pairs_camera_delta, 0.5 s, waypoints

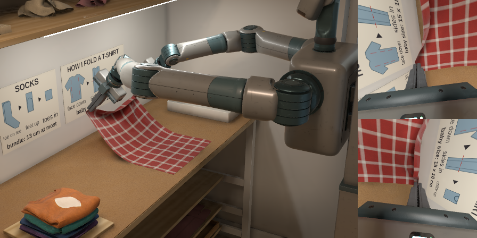R -180 -114 2230, -57 57 59, -65 -75 9, 3. L -342 -45 2015, -58 57 59, 64 76 -10, 1. Base. Camera 892, -1 -93 -37

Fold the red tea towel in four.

R: position x=+30 y=-12 z=-22 rotation rx=+0.0 ry=+0.0 rz=+0.1 grip=-3 | L: position x=+38 y=-14 z=-35 rotation rx=+0.0 ry=+0.2 rz=-0.3 grip=-1 | base forward=+0 left=+0 turn_left=+0.0
